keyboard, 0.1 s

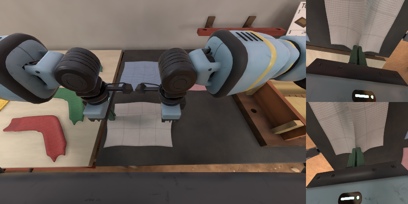R 48 352 180, 0 100 0, 1 0 100, 2. L -153 353 181, 0 100 -1, -1 -1 -100, 2. Base. Head 0 55. Camera 406, 0 82 57, 100 0 0

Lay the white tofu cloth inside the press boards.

R> r10 x2 L> r10 x2
